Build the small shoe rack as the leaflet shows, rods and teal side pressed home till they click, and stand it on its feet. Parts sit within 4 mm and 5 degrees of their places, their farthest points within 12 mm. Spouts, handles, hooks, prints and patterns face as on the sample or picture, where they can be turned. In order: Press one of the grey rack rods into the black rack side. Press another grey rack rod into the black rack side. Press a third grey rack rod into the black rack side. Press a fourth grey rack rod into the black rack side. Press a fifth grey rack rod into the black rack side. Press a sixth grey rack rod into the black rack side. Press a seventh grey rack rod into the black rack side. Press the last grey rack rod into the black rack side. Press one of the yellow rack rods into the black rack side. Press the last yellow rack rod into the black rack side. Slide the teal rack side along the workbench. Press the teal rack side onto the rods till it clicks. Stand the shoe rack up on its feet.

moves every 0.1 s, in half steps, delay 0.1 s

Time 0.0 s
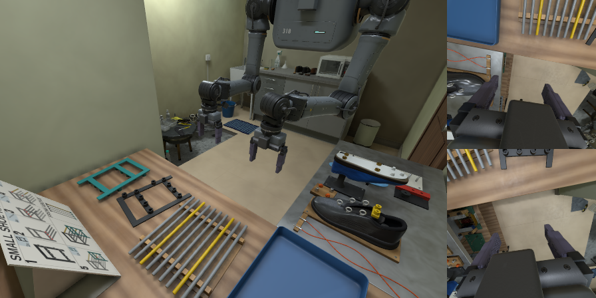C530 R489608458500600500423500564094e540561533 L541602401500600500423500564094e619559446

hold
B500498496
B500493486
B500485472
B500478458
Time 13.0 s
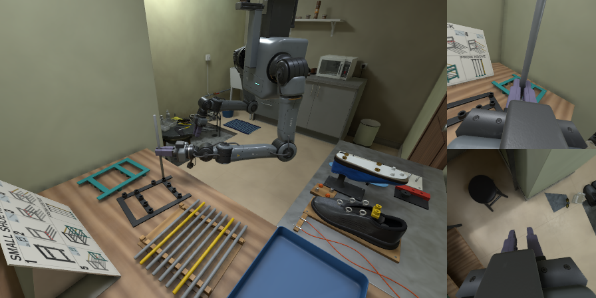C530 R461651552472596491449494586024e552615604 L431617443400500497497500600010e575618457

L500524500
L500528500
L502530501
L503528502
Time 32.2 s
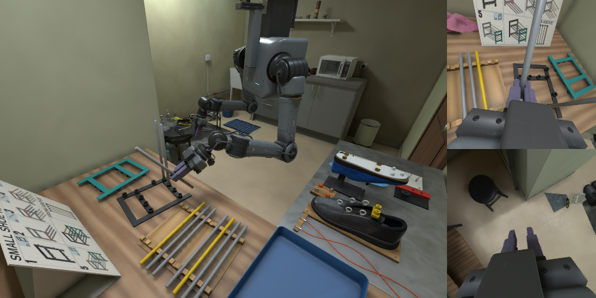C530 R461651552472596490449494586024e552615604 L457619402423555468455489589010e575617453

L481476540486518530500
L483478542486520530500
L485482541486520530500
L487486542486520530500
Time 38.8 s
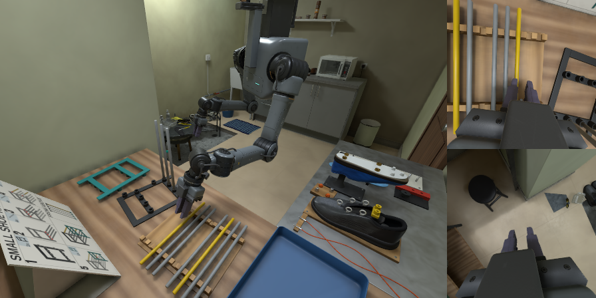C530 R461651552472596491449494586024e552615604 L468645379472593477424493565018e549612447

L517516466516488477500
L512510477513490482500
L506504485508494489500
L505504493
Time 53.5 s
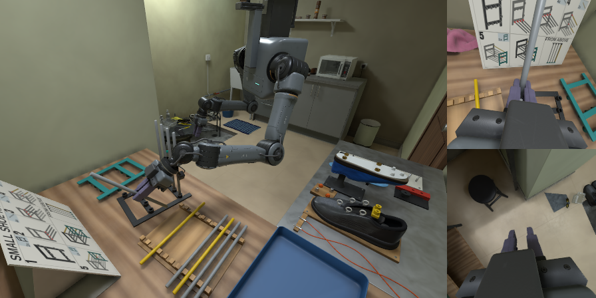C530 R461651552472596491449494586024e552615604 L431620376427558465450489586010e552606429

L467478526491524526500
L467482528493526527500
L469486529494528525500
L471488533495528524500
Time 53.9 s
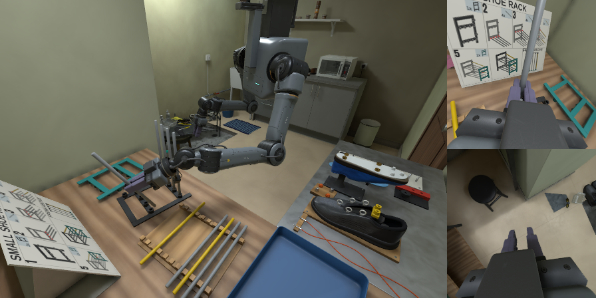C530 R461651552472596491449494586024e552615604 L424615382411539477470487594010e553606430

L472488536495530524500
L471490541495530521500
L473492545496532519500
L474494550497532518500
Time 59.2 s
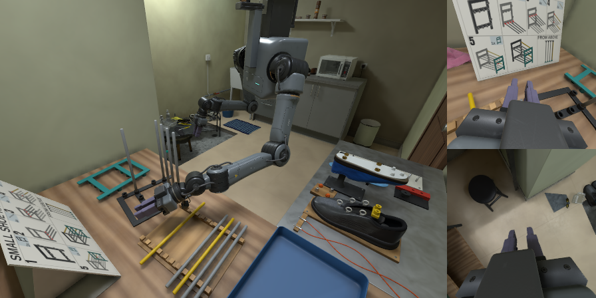C530 R461651552472596491449494586024e552615604 L433635371414539467464500593018e559609432

L535522476508472479500
L538522481511474478500
L540518482512474477500
L543518484515476476500
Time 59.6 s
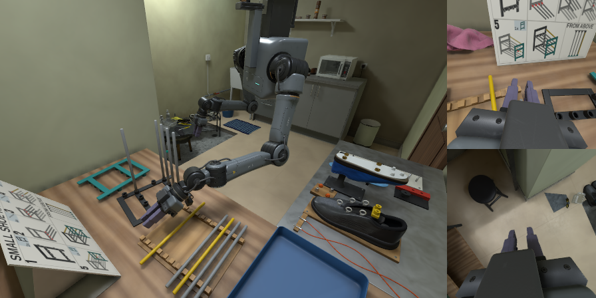C530 R461651552472596491449494586024e552615604 L441640365430554453445502584018e559610435

L545514485516478477500
L547512487519478477500
L549512486519480477500
L552508486522482476500
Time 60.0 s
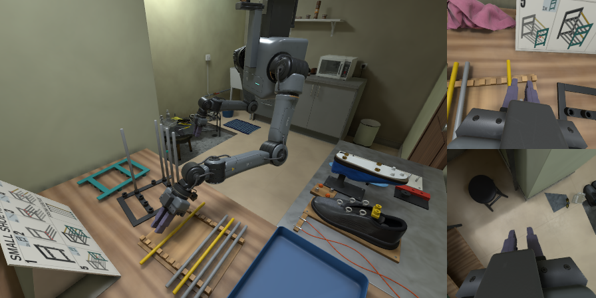C530 R461651552472596491449494586024e552615604 L452644362450571451432503573018e557610435

L558508488524482477500
L563506488524482477500
L567506489526484477500
L571506490528488478500
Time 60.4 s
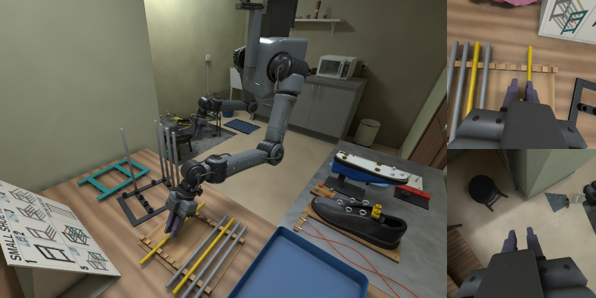C530 R461651552472596490449494586024e552615604 L464645359470586459423503563018e553609435

L575508495528490481500
L576510500527492483500
L569510503528494485500
L552508503523494489500
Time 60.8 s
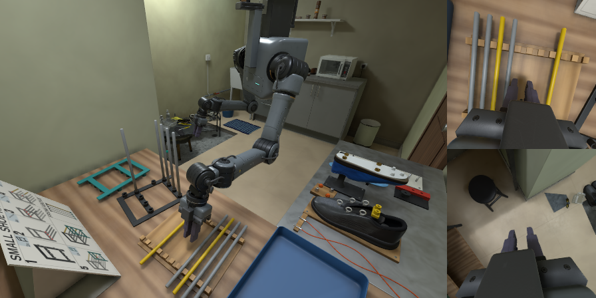C530 R461651552472596490449494586024e552615604 L481647358486596477418502558018e549608437

L532506500513496492500
L516504502
hold
L500500500500500500500
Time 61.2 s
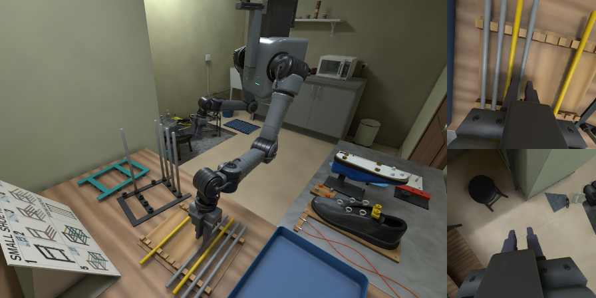C530 R461651552472596490449494586024e552615604 L489648359492599488417500556018e547608437

hold
hold
L500510500504500498500
L502520501508500496500
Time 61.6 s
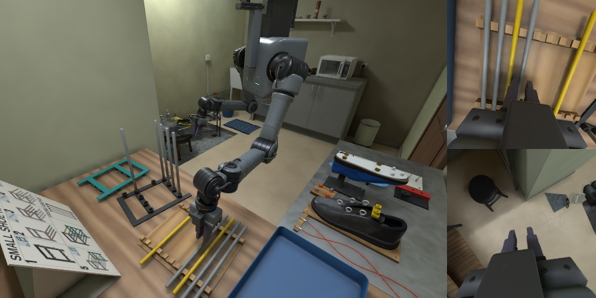C530 R461651552472596490449494586024e552615604 L489648359492599488417500556018e547608437

L503532502510500493500
L503540502511500491500
L502534501510500493500
L502524501509500494500
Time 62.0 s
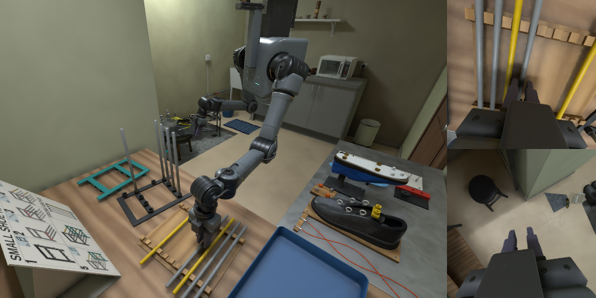C530 R461651552472596491449494586024e552615604 L490655359497600496417500556018e545606434

hold
hold
hold
L499502502500500500482
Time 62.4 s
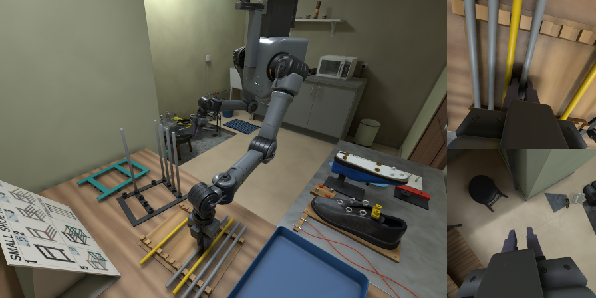C530 R461651552472596490449494586024e552615604 L490658359500600500417500556018e544604432

hold
L500500500
hold
hold
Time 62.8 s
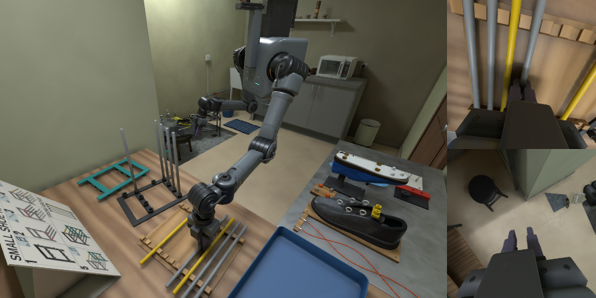C530 R461651552472596491449494586024e552615604 L490658360500600500417500556010e544604432

hold
L498494499499502502500
L498486499496502502500
L486472500491500506500
L468460500483502510500
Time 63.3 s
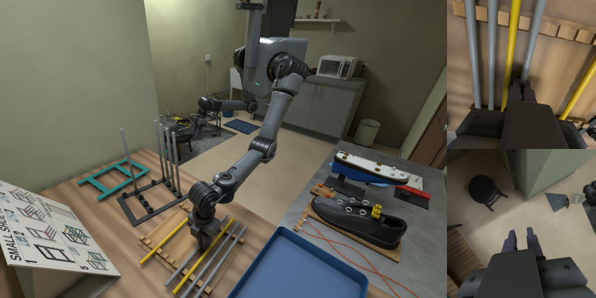C530 R461651552472596491449494586024e552615604 L490657360499600498417500556010e544605432

L450450501476504513500
L433448504471506513500
L425448505468510517500
L425448508470510521500
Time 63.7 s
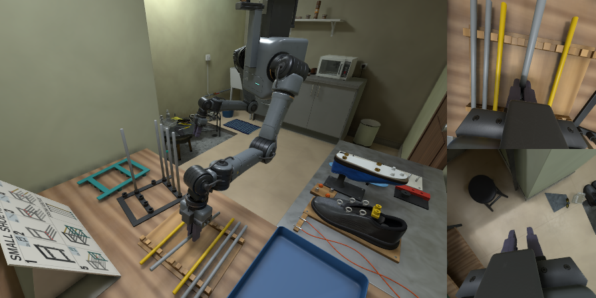C530 R461651552472596491449494586024e552615604 L479647360490598481419503558010e546607435

L429448510472510522500
L433450511472512522500
L437452512474514523500
L442454512475514524500
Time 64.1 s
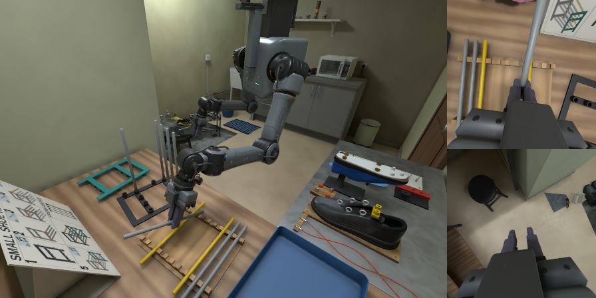C530 R461651552472596491449494586024e552615604 L463635362473588461423505564010e549608435

L446456513477514525500
L449460513479516526500
L452466515480518525500
L454468516481520526500
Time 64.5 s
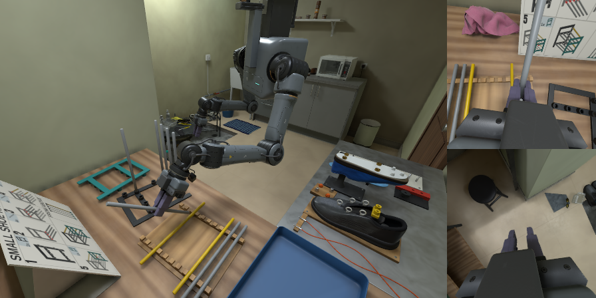C530 R461651552472596491449494586024e552615604 L451626365453573451430503572010e553608434

L457470519483520527500
L460474518483522527500
L462476519484522526500
L462480522487524525500
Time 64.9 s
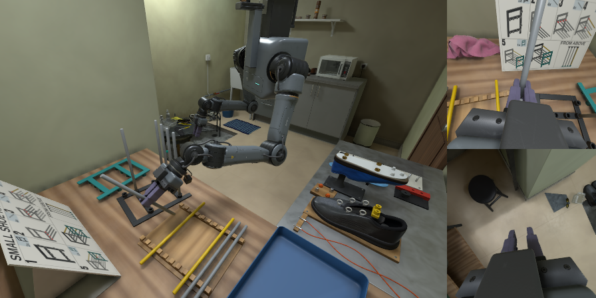C530 R461651552472596491449494586024e552615604 L441619369432554451442501582010e557610435

L464482523490526525500e510500497
L465484524491526526500
L467486526493528524500
L467488528495530521500
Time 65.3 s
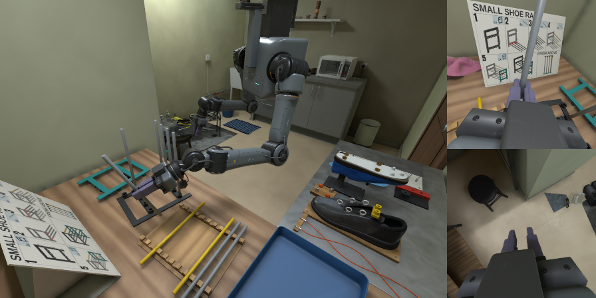C530 R461651552472596491449494586024e552615604 L432615374415535462459499591010e558610435

L471488531496532519500
L472488532497532518500
L474492536498532516500
L475492539500534514500
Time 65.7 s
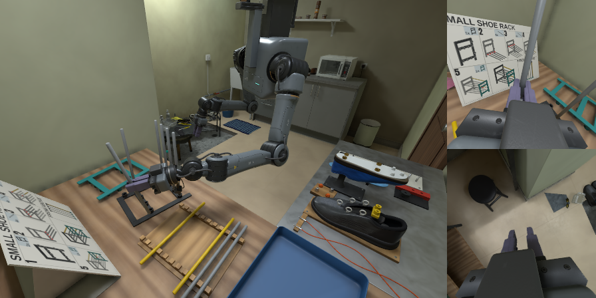C530 R461651552472596491449494586024e552615604 L426612381404520482482498598010e557608431

L477494543501536513500
L478496548501536513500
L479498556501536513500
L482500563499536512500
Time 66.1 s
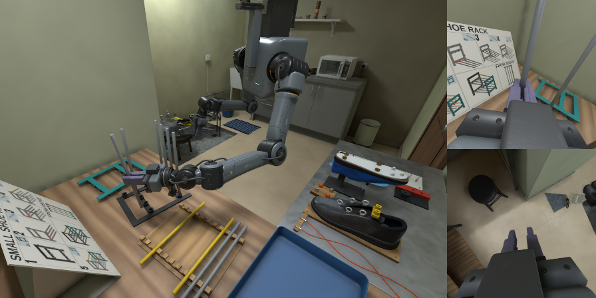C530 R461651552472596490449494586024e552615604 L420611390401510509509497600010e552603425

L483502569500536510500
L486506574501536508500
L490512569501532506500
L491520557500524503500
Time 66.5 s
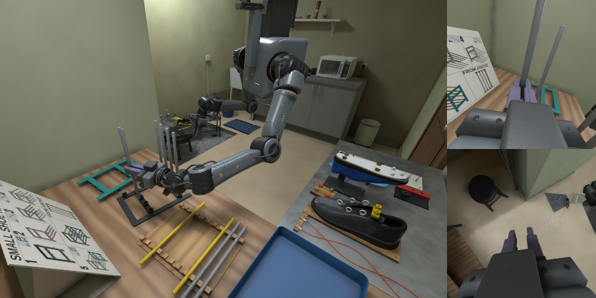C530 R461651552472596491449494586024e552615604 L416612406407502536536499593010e544597421

L494522540499516502500
L496518519
L498510506500502500500
L499506502
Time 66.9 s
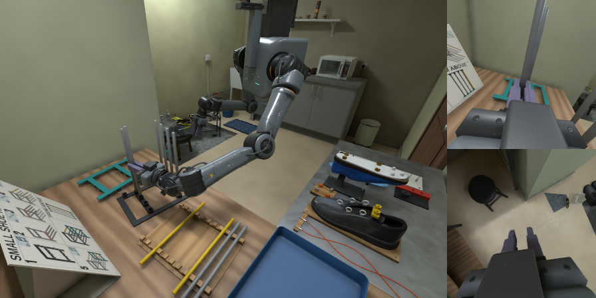C530 R460651552472596491449494586024e552615604 L415616414412500548548500588010e538593419

hold
hold
hold
L501506498
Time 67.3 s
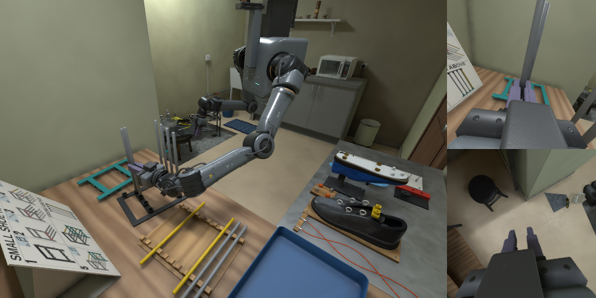C530 R461651552472596491449494586024e552615604 L415617415412500548548500588010e537593419

L501512498
L500520497
L500526500
L502528501
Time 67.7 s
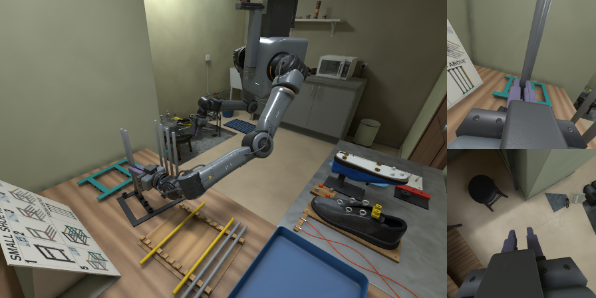C530 R461651552472596491449494586024e552615604 L415619414412500548548500588010e536592419

L503528502
L504526501
L508530503
hold
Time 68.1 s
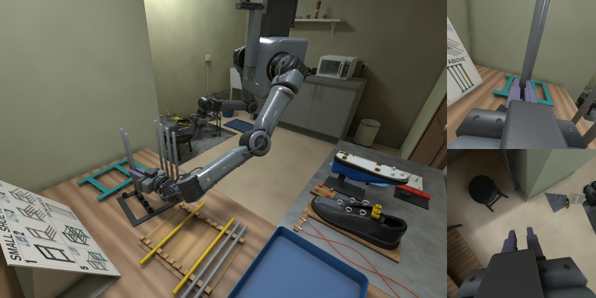C530 R460651552472596490449494586024e552615604 L415623414412498548548500588011e534590419

L508520503
hold
hold
L503510502498500496510
L500504500498500496516
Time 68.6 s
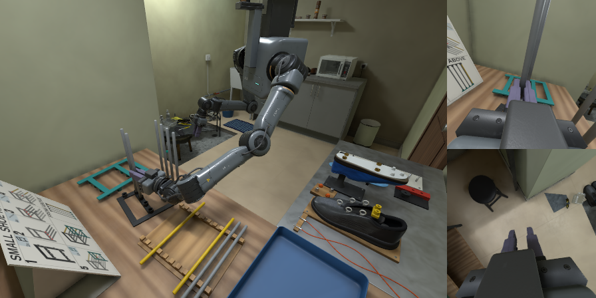C530 R460651552472596490449494586024e552615604 L415624414412498548548500588010e533590419

L500502500500500497500
hold
hold
L501498498
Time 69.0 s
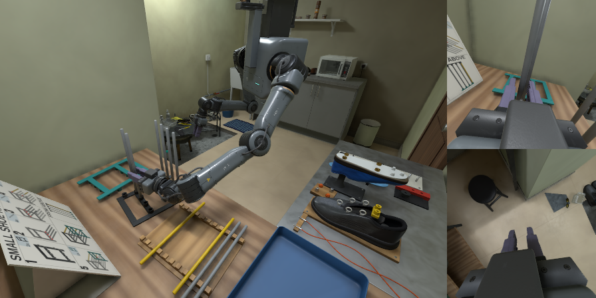C530 R461651552472596491449494586024e552615604 L415624415412499548548500588026e533590419

L510496493
L522496486
L532498476501494496500
L536500467501488491500
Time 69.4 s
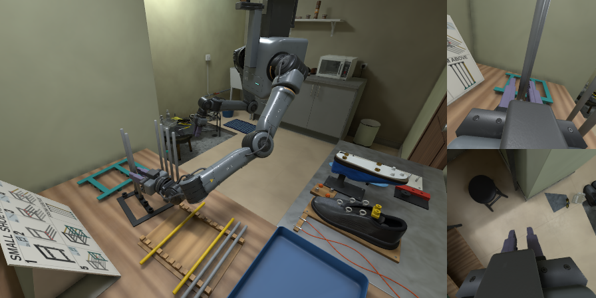C530 R460651552472596490449494586024e552615604 L418623412412500547547500588026e536591418

L532508459500482486500
L525514454500476483500
L524518453501472481500
L526522457502470480492
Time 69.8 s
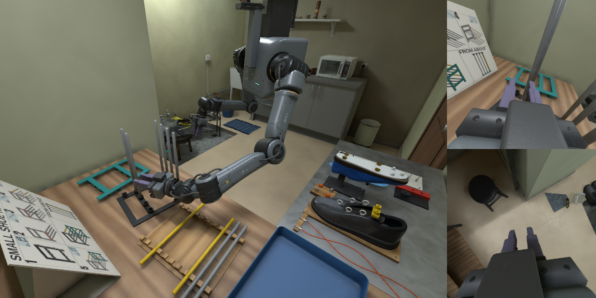C530 R461651552472596490449494586024e552615604 L425625403406511533532494594026e549599420

L527526463502470480500
L529526467501468481500
L529526469501468481500
L530526472501470481500
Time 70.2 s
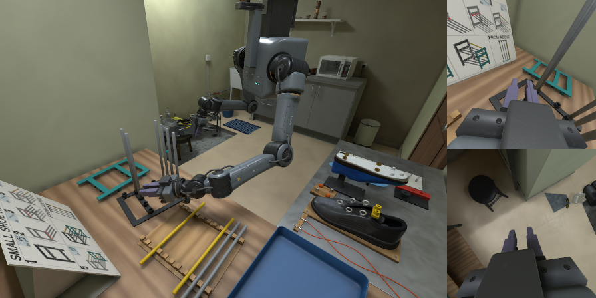C530 R461651552472596490449494586024e552615604 L431631395404525510508490599018e560606427

L530522472501470478500
L530520472501470478500e521518530
L533518472502472480500
L535520471504472478500
